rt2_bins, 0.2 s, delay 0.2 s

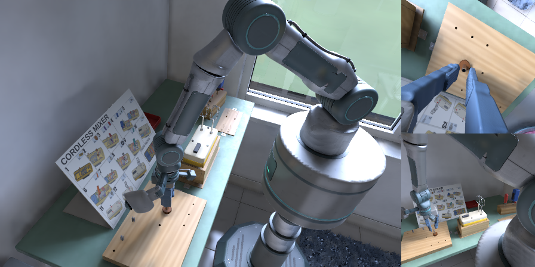R 490 236 873, -1 0 -100, -4 100 0, 19. Base. Camera 351 767 1661, 8 -75 -66, -97 -20 10

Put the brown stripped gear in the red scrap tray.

0 128 128 121 130 127 128 200 128 128 128
